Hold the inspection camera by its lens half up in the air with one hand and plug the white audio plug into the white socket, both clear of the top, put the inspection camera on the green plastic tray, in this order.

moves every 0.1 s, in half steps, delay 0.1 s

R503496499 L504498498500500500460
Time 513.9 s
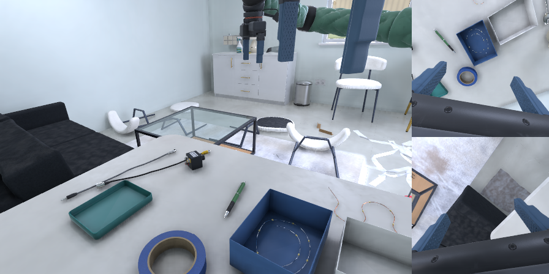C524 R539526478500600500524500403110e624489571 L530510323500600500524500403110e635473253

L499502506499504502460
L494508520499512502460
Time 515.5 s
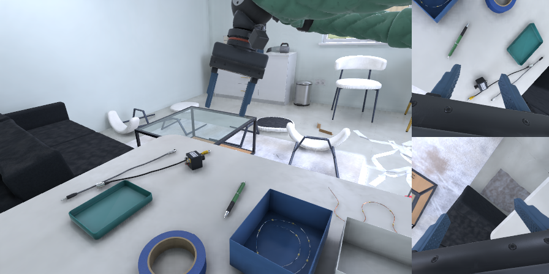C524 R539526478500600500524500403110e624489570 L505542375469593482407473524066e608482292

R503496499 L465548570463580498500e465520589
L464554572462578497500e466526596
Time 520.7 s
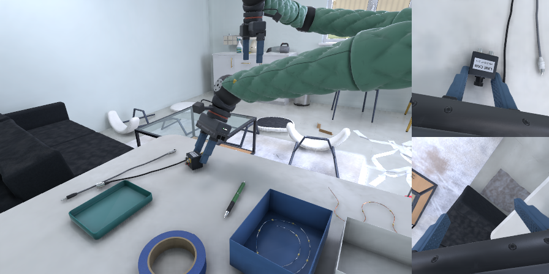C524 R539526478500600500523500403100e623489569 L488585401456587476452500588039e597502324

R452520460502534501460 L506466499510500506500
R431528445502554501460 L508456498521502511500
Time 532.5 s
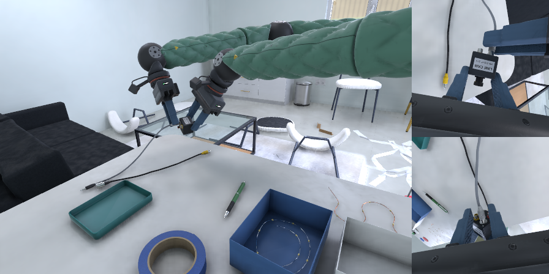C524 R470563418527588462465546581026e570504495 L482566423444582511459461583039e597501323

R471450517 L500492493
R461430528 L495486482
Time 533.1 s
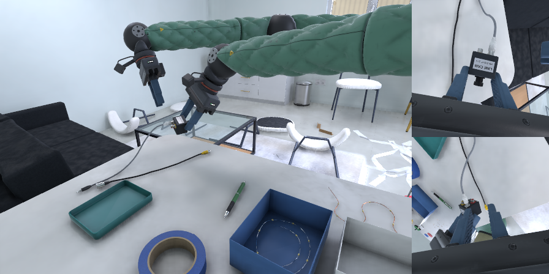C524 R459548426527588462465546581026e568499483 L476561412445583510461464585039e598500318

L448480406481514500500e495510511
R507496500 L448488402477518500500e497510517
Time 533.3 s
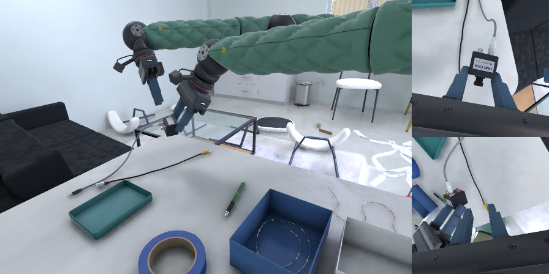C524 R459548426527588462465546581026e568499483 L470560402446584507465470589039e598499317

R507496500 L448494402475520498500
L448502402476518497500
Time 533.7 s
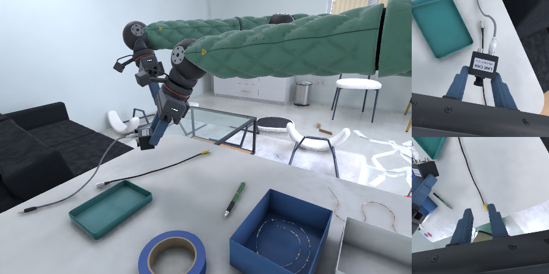C524 R459548426527588462464546581026e568499483 L458561380449586500479488597039e598501318

L459532415480514497500
L464538426485512498500
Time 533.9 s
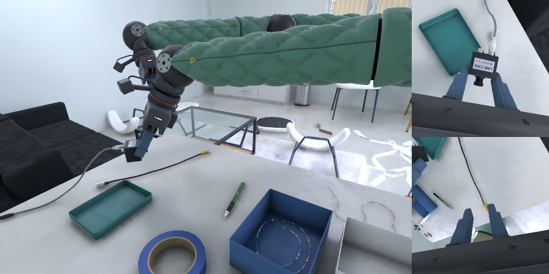C524 R459548426527588462465546581026e568499483 L452564371450587496485495599039e597504321

L473542441489508498500
L484540457
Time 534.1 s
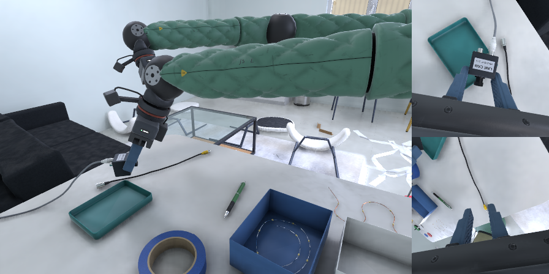C524 R459548426527588462465546581026e568499483 L449570364452587495488499599039e597509325

L494532472
L500520486
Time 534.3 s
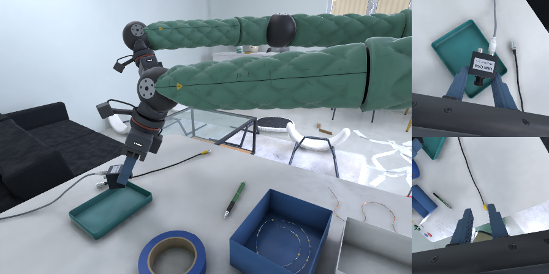C524 R459548426527588462465546581026e568499483 L447574360452587494488500599039e596512326

L505506496
L508498498
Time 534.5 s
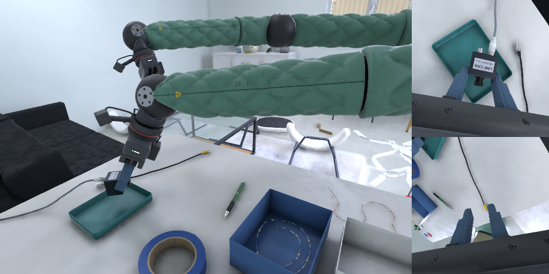C524 R459548426527588462464546581026e568498483 L447576360451587494488500599039e596513327

hold
hold
L507496500
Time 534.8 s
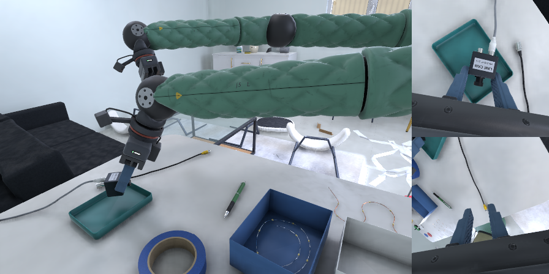C524 R459548426527588462465546581026e568499483 L447576360451587494488500599039e596513327

L507504500
L509512501
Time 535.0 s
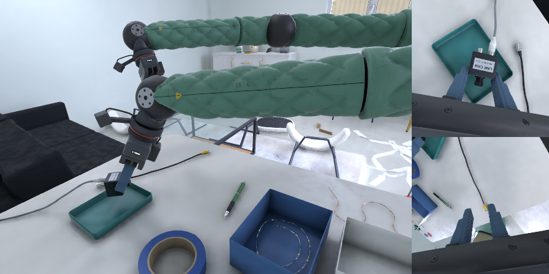C524 R459548426527588462465546581026e568499483 L446576360451587494488500599039e596514328

L510518499
L508520498
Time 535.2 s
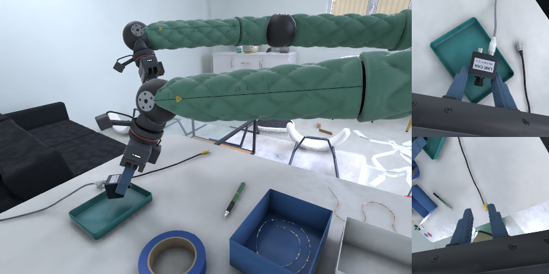C524 R459548426527588462465546581026e568499483 L447579360451587494488500599039e596515328

L508518498
L510512499
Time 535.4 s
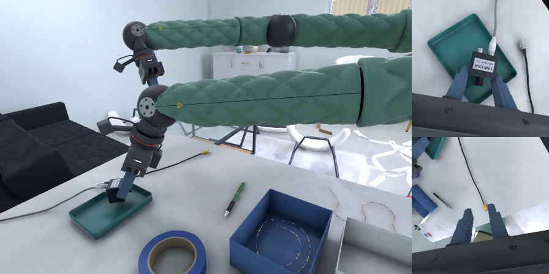C524 R459548426527588462465546581026e568499483 L446582360451587494488500599039e596517329

L509506496
L509502496
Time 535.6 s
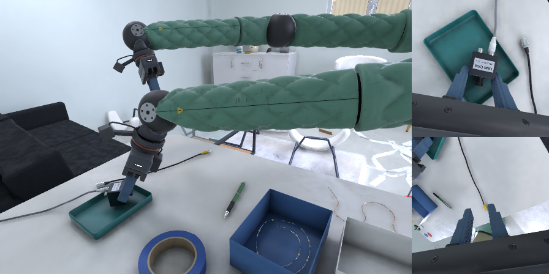C524 R459548426527588462465546581026e568499483 L446584360451587494488500599039e596518329

hold
hold
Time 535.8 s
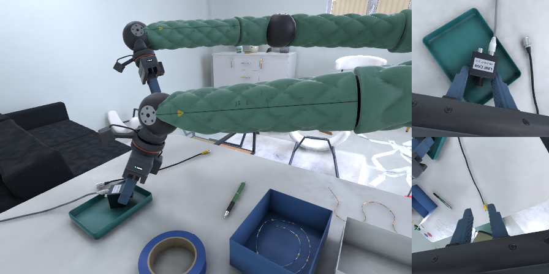C524 R459548426527588462465546581026e568499483 L446584360451587494488500599039e596518329

hold
L510494499
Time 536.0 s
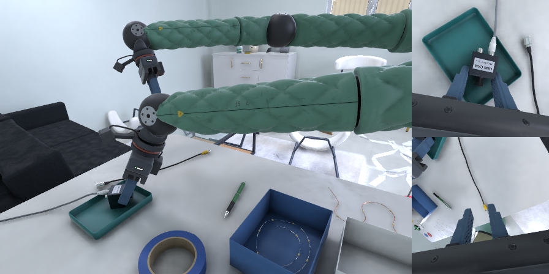C524 R459548426527588462465546581026e568499483 L446584360451587494488500599039e596518329

L510496499
hold
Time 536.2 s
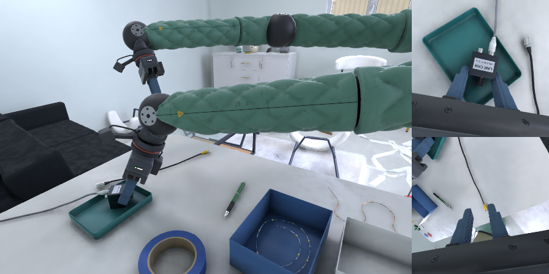C524 R459548426527588462465546581026e568499483 L446584360451587494488500599039e596518329

hold
L510496499500500500519
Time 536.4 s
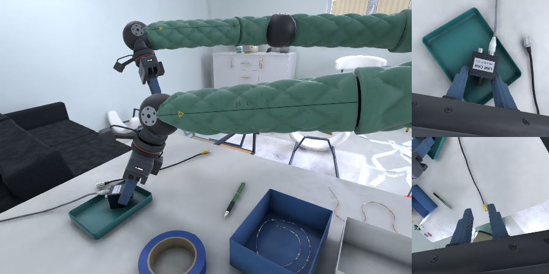C524 R459548426527588462465546581026e568499483 L446585360451587494488500599039e596518329

hold
hold
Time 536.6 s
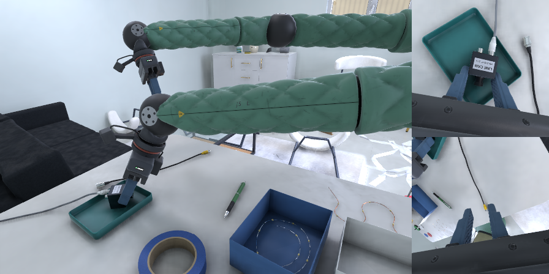C524 R459548426527588462465546581026e568499483 L446585360451587494488500599056e596519329

hold
L511482497
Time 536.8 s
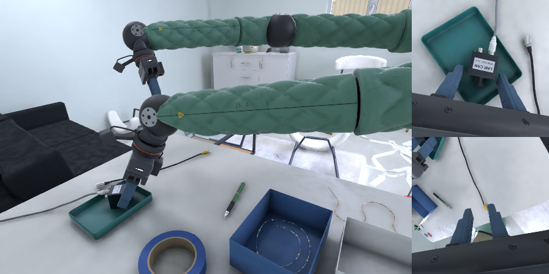C524 R459548426527588462465546581026e568499483 L446585360451587494488500599058e596519329

L511464497e496498547
L512434496e496480533
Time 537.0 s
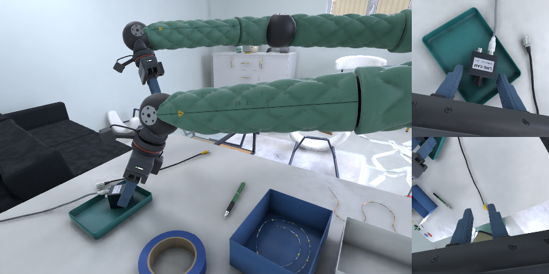C524 R459548426527588462465546581026e568498483 L447582360451587494488500599058e596516328

L519402500e498462511
L524394499
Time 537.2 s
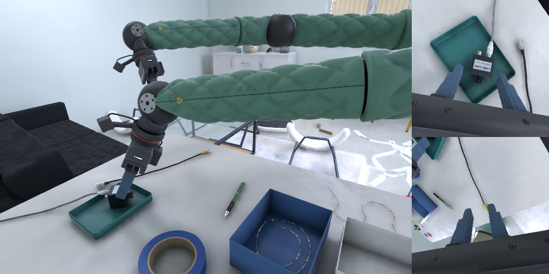C524 R459548426527588462465546581026e568498483 L448573360451587494488500599058e597509323

L527404495
R506498499 L525430497
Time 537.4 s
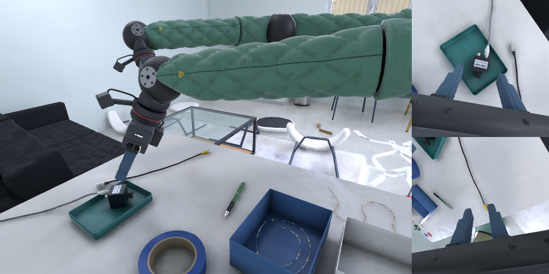C524 R459548426527588462464546581026e568498484 L451562360451587494488500599058e598503318

L520454498
R506498499 L513474499
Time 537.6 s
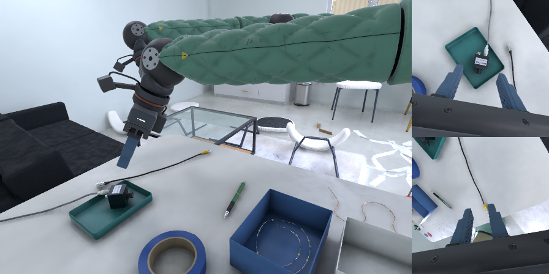C524 R459548426527588462465546581026e568499483 L452557360451587494488500599058e598500315

hold
L504494500
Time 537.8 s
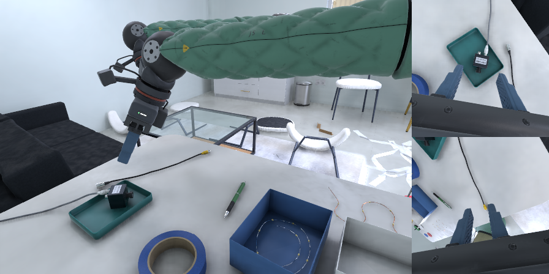C524 R459548426527588462465546581026e568499483 L453556359451587494488500599058e599500314

L506494499
hold
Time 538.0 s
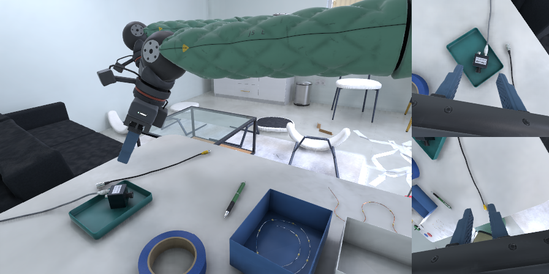C524 R459548426527588462464546581026e568498483 L453556360451587494488500599058e599500314

hold
hold
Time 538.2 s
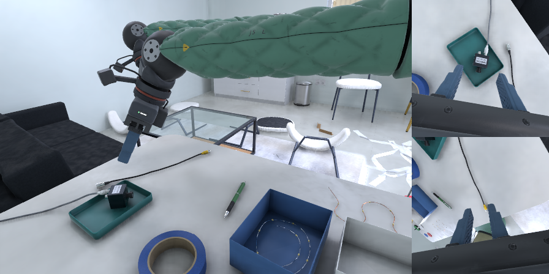C524 R459548426527588462464546581026e568498483 L453556359451587494488500599058e599499314

hold
hold
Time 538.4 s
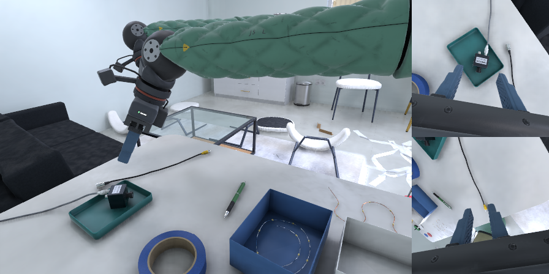C524 R459548426527588462464546581026e568498483 L453556359451587494488500599058e599500314

hold
hold
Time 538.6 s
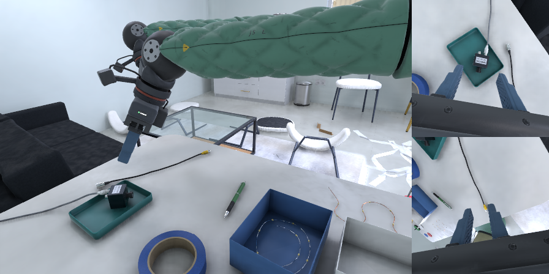C524 R459548426527588462464546581026e568498483 L453556359451587494488500599058e599500314

hold
hold
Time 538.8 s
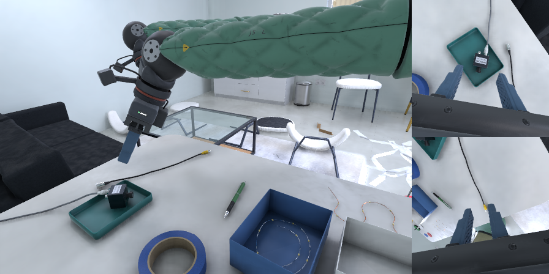C524 R459548426527588462464546581026e568498483 L453556359451587494488500599058e599500314

done
